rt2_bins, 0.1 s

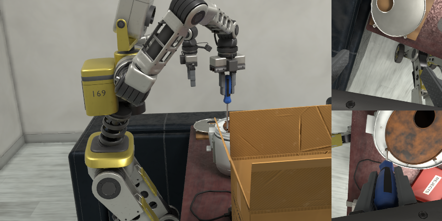R 365 -68 324, -3 -2 -100, 96 28 -3, 24. L 288 391 241, 0 0 -100, 0 -100 0, 110. Base. Camera 97 -1621 817, 3 94 -33, 100 -6 -7

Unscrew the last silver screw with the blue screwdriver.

0 128 128 127 128 128 128 255 128 128 128 128 128 128 0 128 128 128
